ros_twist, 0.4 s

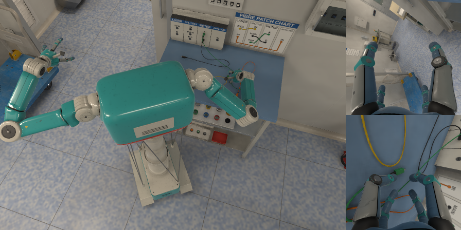R 226 -625 47, 67 -6 -74, 45 -76 47, 39, tips 0 -26 123, 26 0 123, 0 26 123, -26 0 123. L 383 356 428, 80 -37 -47, -54 -79 -30, 126, tips 0 73 123, 73 0 123, 0 -73 123, -73 0 123. Base. Camera -652 70 1364, 47 -14 -87, -30 -95 -1

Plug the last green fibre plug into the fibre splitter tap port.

right_twist: {linear: {x: 0.050, y: 0.028, z: -0.054}, angular: {x: 0.00, y: 0.00, z: -0.09}}
right_gripper: {position: 0.038}
right_thumb: {thumb_x: 0.000, thumb_y: 0.005, thumb_z: 0.000}
right_index: {index_x: -0.004, index_y: 0.000, index_z: 0.000}
right_middle: {middle_x: 0.000, middle_y: 0.000, middle_z: 0.000}
right_ring: {ring_x: 0.005, ring_y: 0.000, ring_z: 0.000}
left_twist: {linear: {x: 0.000, y: 0.000, z: 0.000}, angular: {x: 0.00, y: 0.00, z: 0.00}}
left_gripper: {position: 0.126}
left_thumb: {thumb_x: 0.000, thumb_y: 0.000, thumb_z: 0.000}
left_index: {index_x: 0.000, index_y: 0.000, index_z: 0.000}
left_middle: {middle_x: 0.000, middle_y: 0.000, middle_z: 0.000}
left_ring: {ring_x: 0.000, ring_y: 0.000, ring_z: 0.000}
cmd_vel: {linear: {x: 0.000, y: 0.000}, angular: {z: 0.000}}
